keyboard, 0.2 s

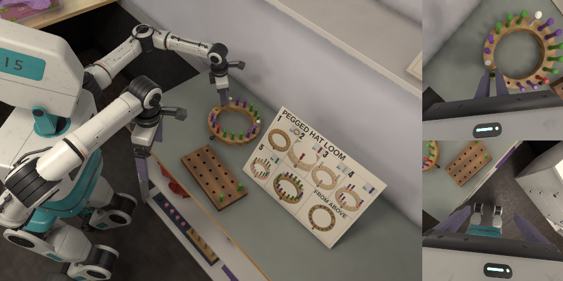R -106 862 598, 0 100 0, -19 0 -98, 128. L 136 1113 1082, 18 98 4, 12 2 -99, 14. Base. Camera 1178, 6 79 61, 100 -8 0

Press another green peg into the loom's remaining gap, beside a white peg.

L> a1 f6 x14
